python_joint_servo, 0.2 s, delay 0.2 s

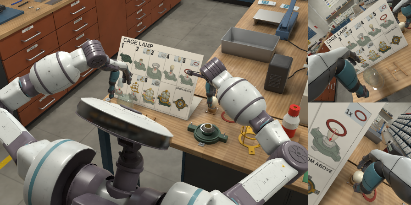R joints 114 26 -66 92 -132 90 -123, 876 -16 70, 0 0 -100, 100 -1 0, 54, tips 21 21 153, 34 96 155, 9 96 154. L joints 110 73 -53 121 71 -84 43, 678 358 145, 1 0 -100, -100 1 -1, 103, tips 21 4 154, 34 -119 155, 9 -119 154. Torso joints 298. Base. Camera -391 -361 1021, 71 36 -60, 45 -89 -1
right.servo_j([1.995, 0.452, -1.154, 1.607, -2.309, 1.576, -2.141])
right.gripper.move(0.054)
right.move_thumb(0.021, 0.021, 0.153)
right.move_index(0.034, 0.096, 0.155)
right.move_middle(0.009, 0.096, 0.154)
left.servo_j([1.914, 1.281, -0.921, 2.119, 1.245, -1.471, 0.758])
left.gripper.move(0.103)
left.move_thumb(0.021, 0.004, 0.154)
left.move_index(0.034, -0.119, 0.155)
left.move_middle(0.009, -0.119, 0.154)
torso.move(0.298)
base.move(0.000, 0.000, 0.000)

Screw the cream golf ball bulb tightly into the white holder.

right.servo_j([1.989, 0.454, -1.157, 1.609, -2.314, 1.569, -2.138])
right.gripper.move(0.053)
right.move_thumb(0.021, 0.022, 0.153)
right.move_index(0.034, 0.095, 0.155)
right.move_middle(0.009, 0.095, 0.154)
